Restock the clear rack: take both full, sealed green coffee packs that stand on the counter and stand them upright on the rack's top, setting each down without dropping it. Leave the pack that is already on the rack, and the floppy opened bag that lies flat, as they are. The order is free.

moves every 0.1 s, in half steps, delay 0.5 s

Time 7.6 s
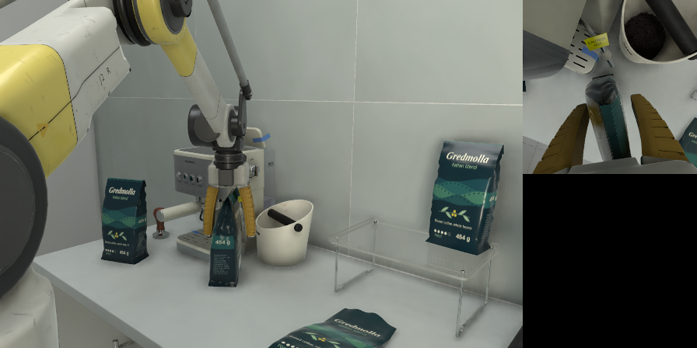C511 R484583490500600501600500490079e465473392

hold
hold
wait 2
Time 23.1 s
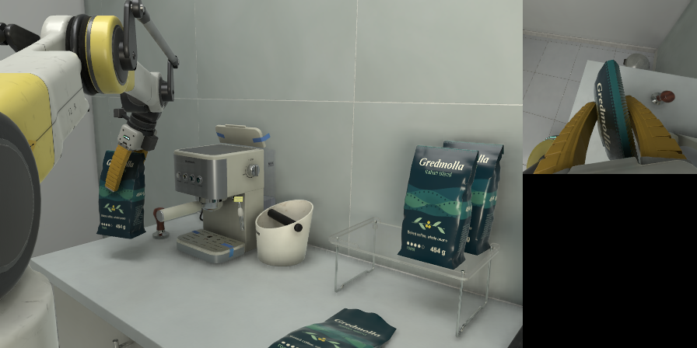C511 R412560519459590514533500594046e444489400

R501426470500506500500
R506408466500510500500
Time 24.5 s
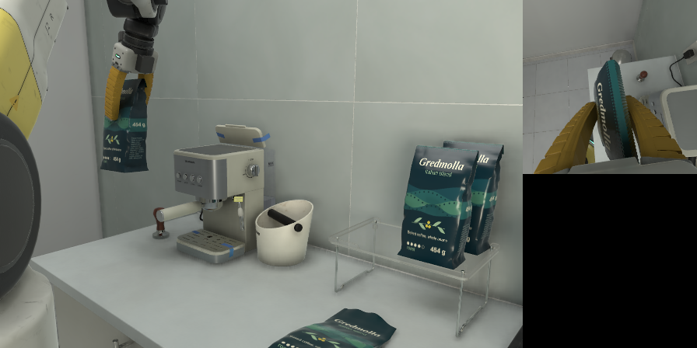C511 R423514505470592525566502575046e446453379

R607482481498540496500
R611490477498540498500
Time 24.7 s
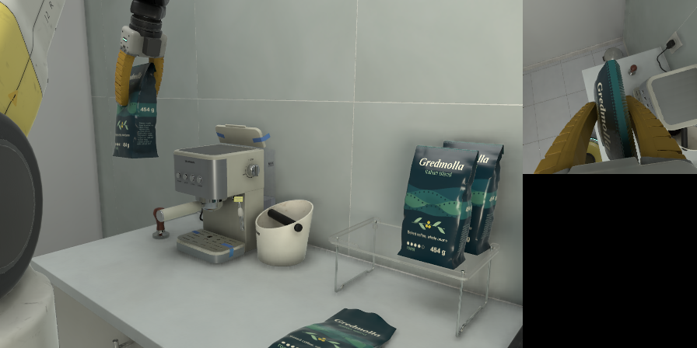C511 R431506503475593527576502565046e448449375

R611498477500540498500
R613502476500540496500
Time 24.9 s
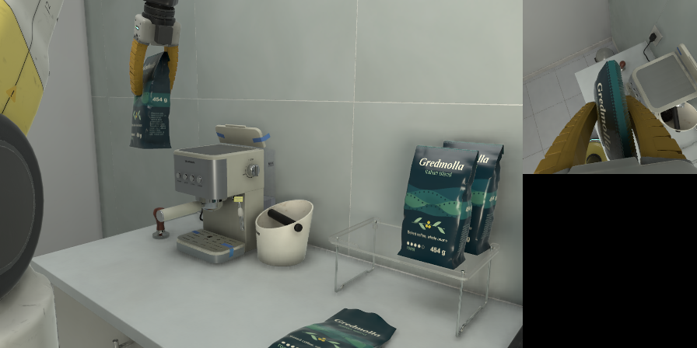C511 R442501502479593530585502553046e451446372

R611508475500540496500
R609512475500540496500
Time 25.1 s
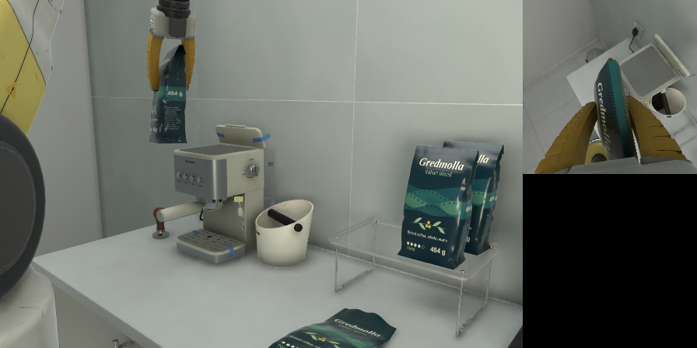C511 R453499500485593532591501540046e453444369

R609518475502540498500
R609520475502540498500
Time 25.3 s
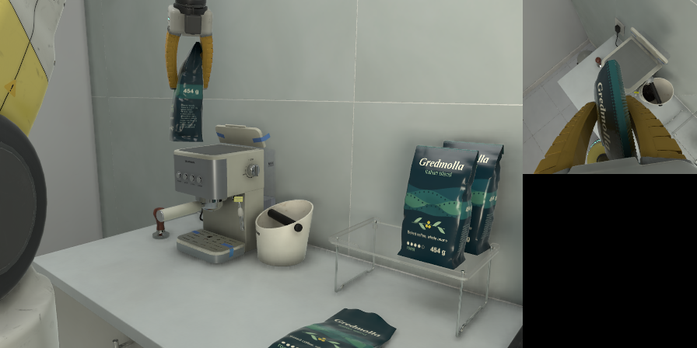C511 R464498498489594533596501527046e456442366

R609522475502540496500
R609526475502540496500
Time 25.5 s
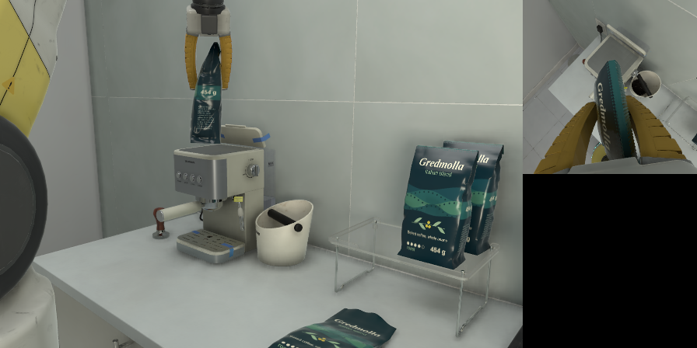C511 R476499495495594535599500513046e458440364

R607528475502540496500
R607530475504540498500
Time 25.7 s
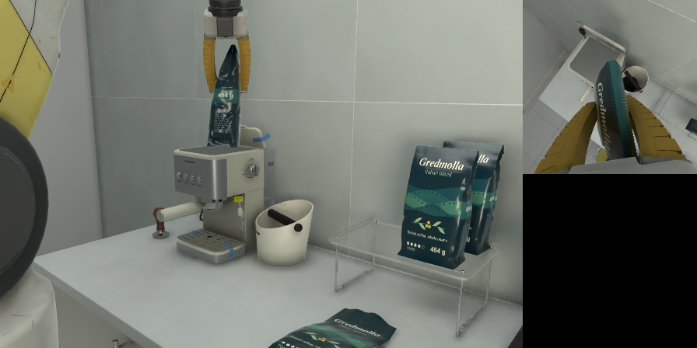C511 R487501493501593536600499499046e460439362

R607534477504540498500
R607536477504538496500
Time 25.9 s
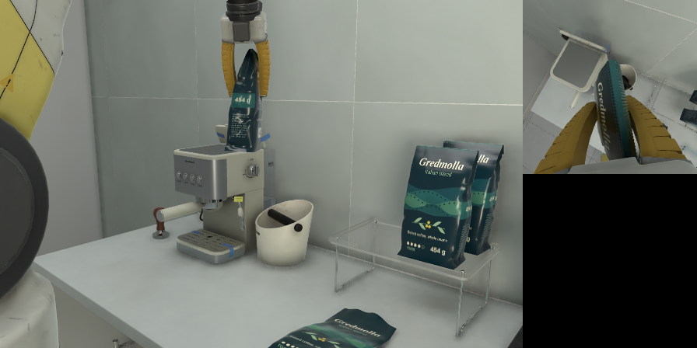C511 R498503490506593536599499485046e463439360

R605538479504534496500
R605542479504530496500
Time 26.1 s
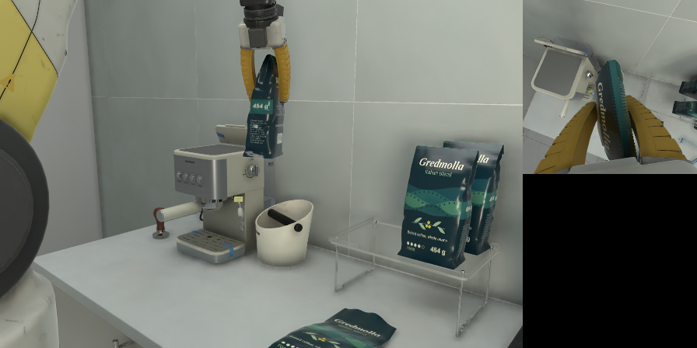C511 R509506488512593536596499471046e465439360

R603548479504526498500
R599552481504520498500
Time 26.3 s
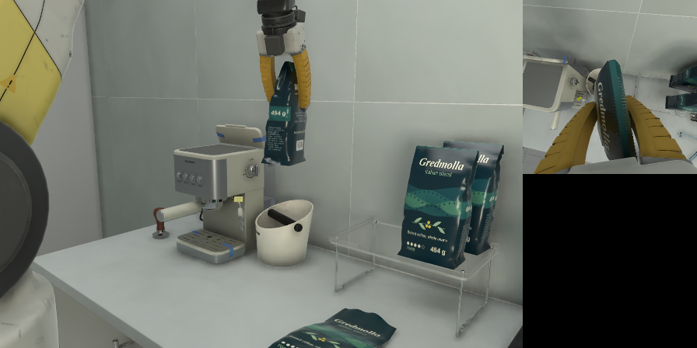C511 R521510486517592535591499458046e468439360

R591556482502514498500
R585562482500510498500
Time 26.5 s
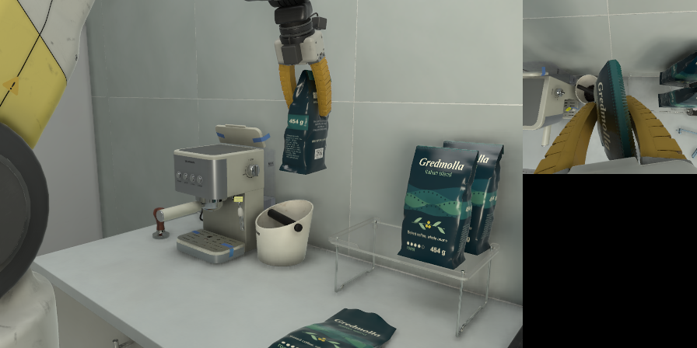C511 R531514484523591534584499446046e471441360

R569564485
R553562489
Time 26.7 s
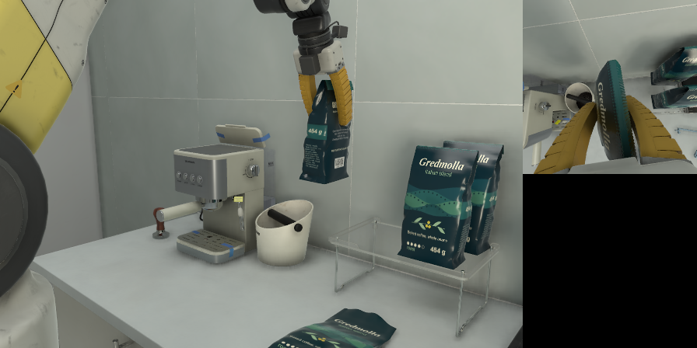C511 R543519482527591533578499438046e474443362

R532554494
R520548495
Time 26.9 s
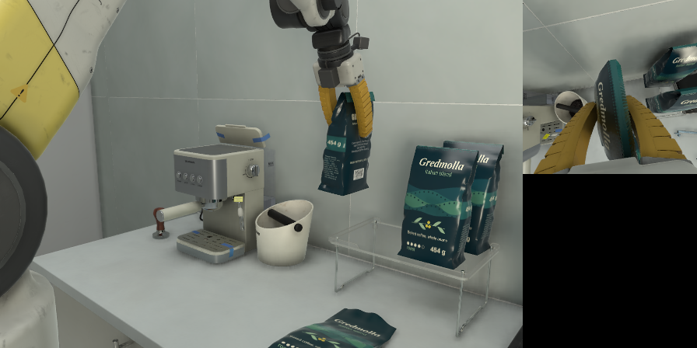C511 R553525480529590533574500433046e479445363

R510540496
R504528498
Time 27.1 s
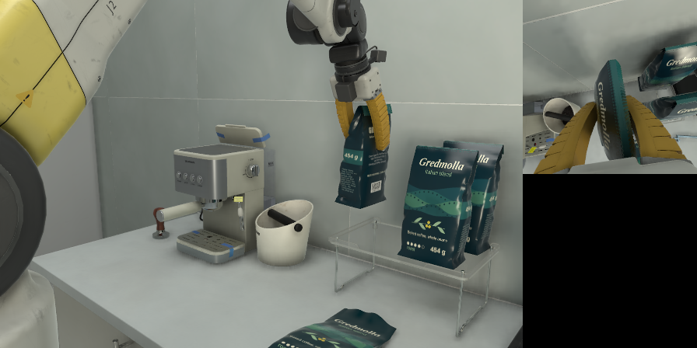C511 R561532478531590531572500431046e483449365

R500514500
R498504500
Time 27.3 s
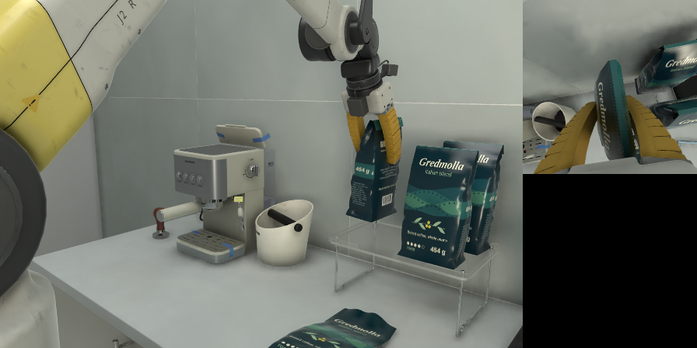C511 R566538477531590531572500431046e486452367

hold
R498496498
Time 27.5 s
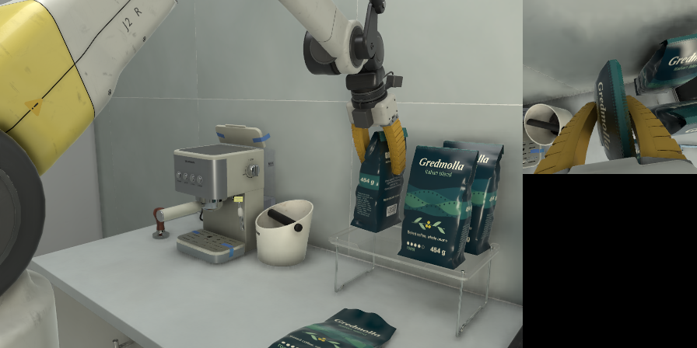C511 R568543477531590531572500431046e488454368

hold
hold
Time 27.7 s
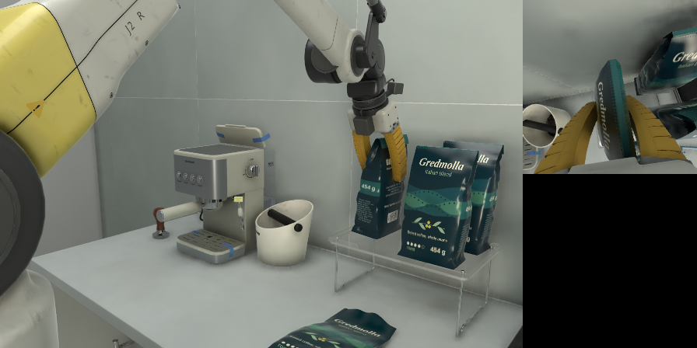C511 R568546477531590531572499431046e489455369

hold
hold
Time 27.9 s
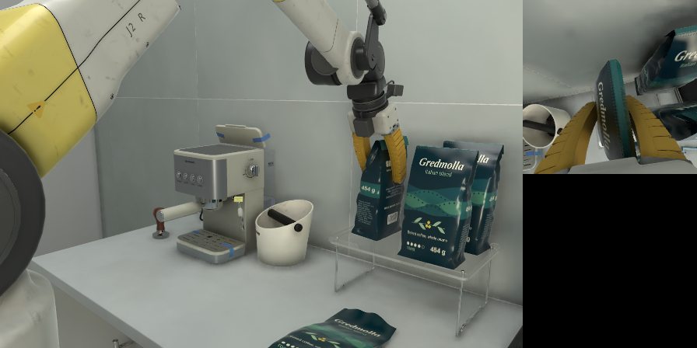C511 R568547477531590531572499431046e489456369

hold
hold
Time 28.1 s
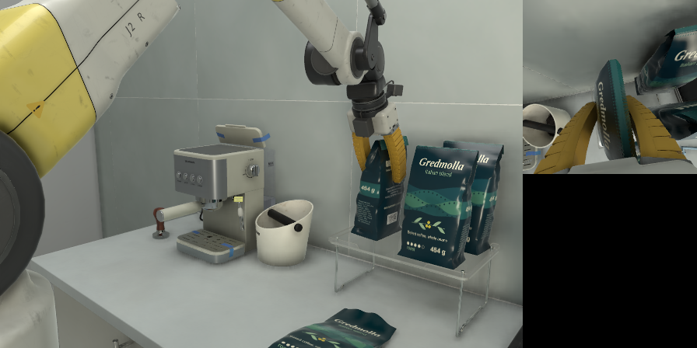C511 R568546477531590531572499431046e489456369

hold
hold
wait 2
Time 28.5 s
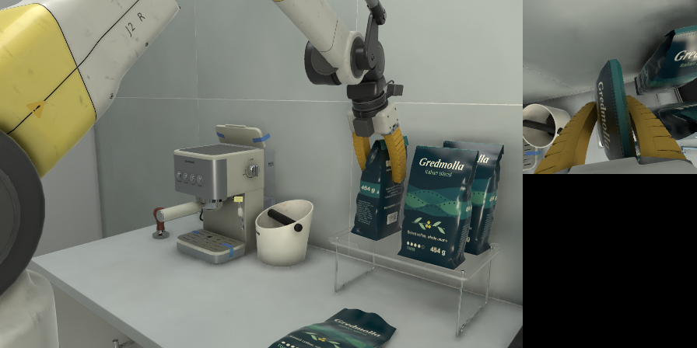C511 R568546477531590531572499431045e489456369

hold
hold
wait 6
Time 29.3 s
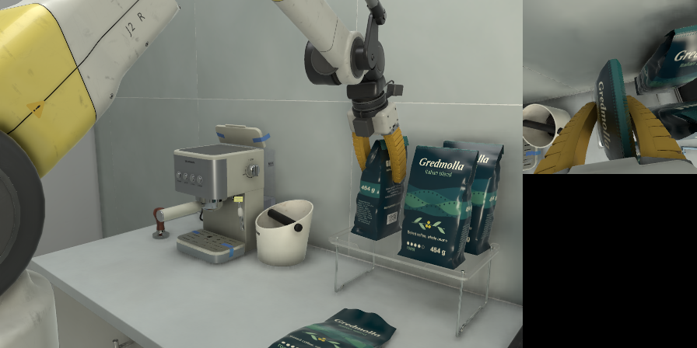C511 R568546477531590531572499431045e489456369

hold
hold
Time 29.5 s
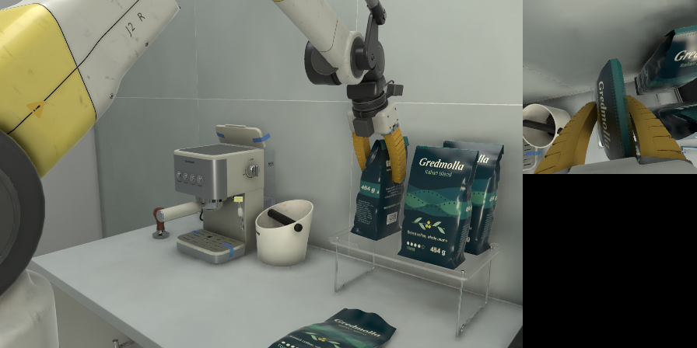C511 R568546477531590531572499431045e489456369

hold
hold
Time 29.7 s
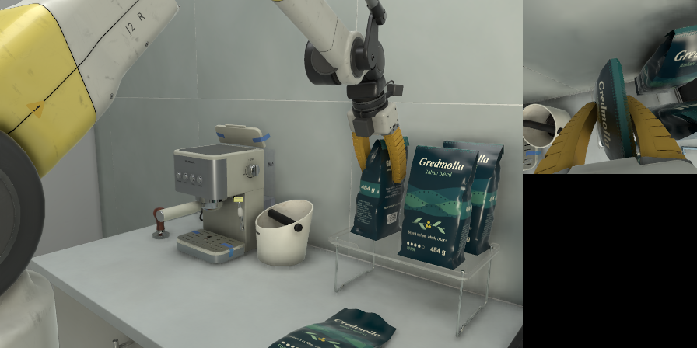C511 R568546477531590531572499431045e489456369

hold
hold
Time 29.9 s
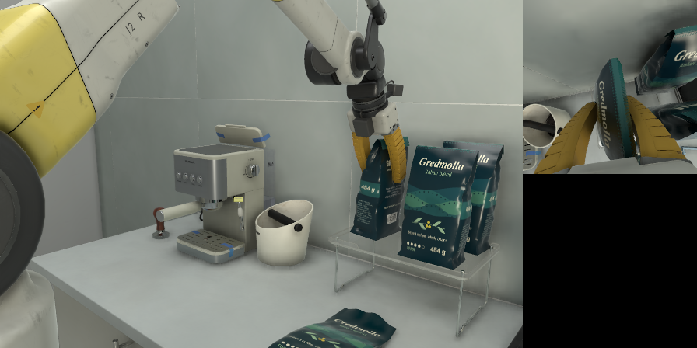C511 R568546477531590531572499431045e489456369

hold
hold
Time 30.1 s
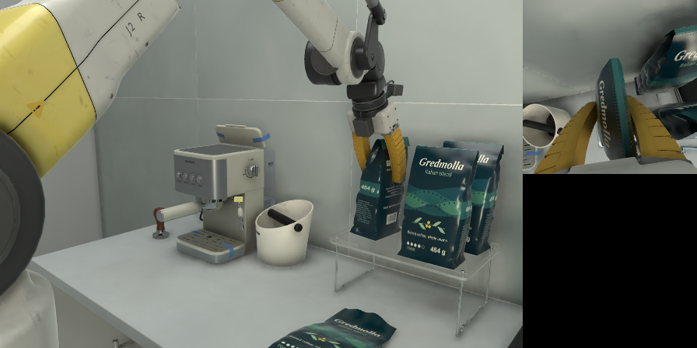C511 R568546477531590531572499431045e489456369

hold
hold
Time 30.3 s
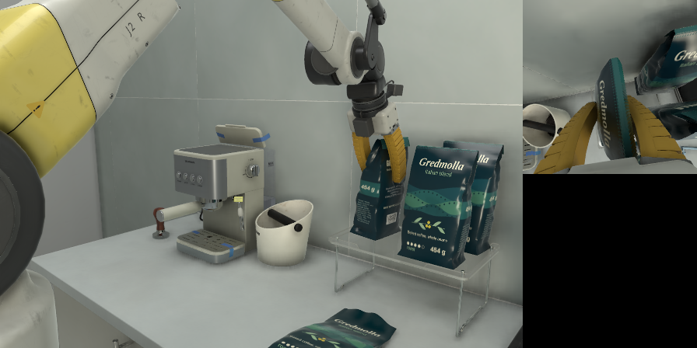C511 R568546477531590531572499431045e489456369

hold
hold
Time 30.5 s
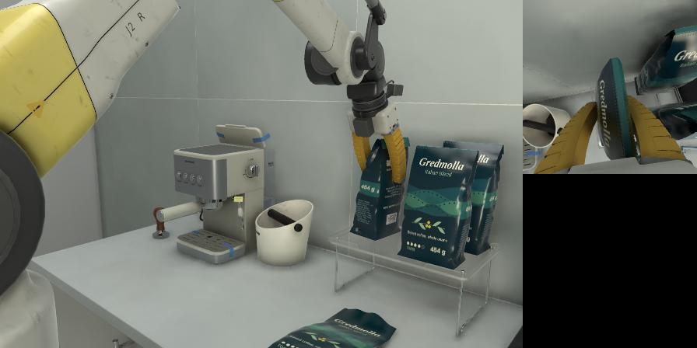C511 R568546477531590531572499431045e489456369

hold
hold
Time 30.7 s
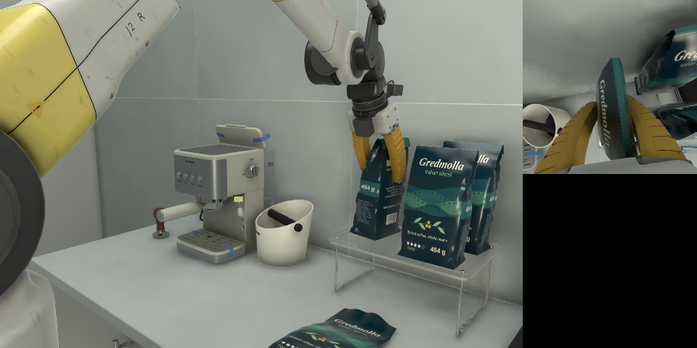C511 R568546477531590531572499431044e489456369

hold
hold
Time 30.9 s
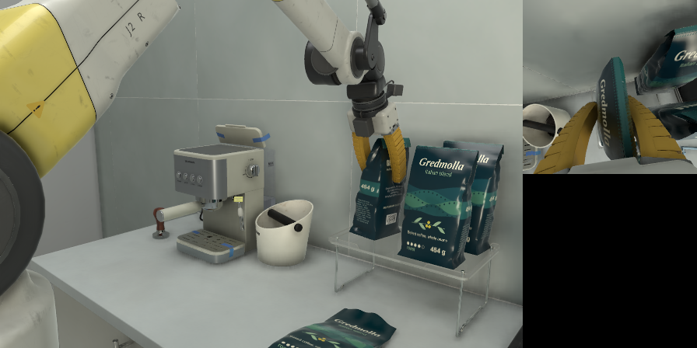C511 R568546477531590531572499431044e489456369

hold
R500502498502500500500
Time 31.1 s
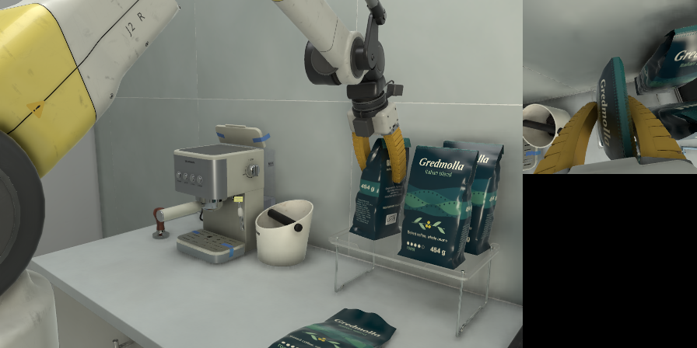C511 R568546477531590531572499431044e489456369

R500508498
R500510498
